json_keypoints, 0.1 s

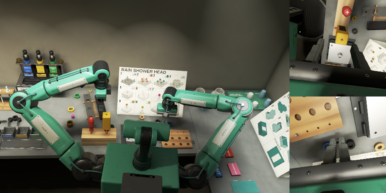R 479 -127 98, 0 -1 -100, 0 100 -1, 7. L 344 220 323, -1 0 -100, 99 13 -1, 58. Base. Camera -611 53 1306, 73 -3 -69, 5 -99 9
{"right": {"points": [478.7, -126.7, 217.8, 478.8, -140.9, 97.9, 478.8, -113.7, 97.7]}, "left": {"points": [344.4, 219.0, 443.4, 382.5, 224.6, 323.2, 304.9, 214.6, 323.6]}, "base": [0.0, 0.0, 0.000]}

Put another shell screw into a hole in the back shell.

{"right": {"points": [484.2, -75.2, 220.0, 484.8, -85.0, 100.0, 484.7, -65.0, 100.0]}, "left": {"points": [344.0, 219.0, 443.5, 382.2, 224.5, 323.4, 304.6, 214.5, 323.7]}}
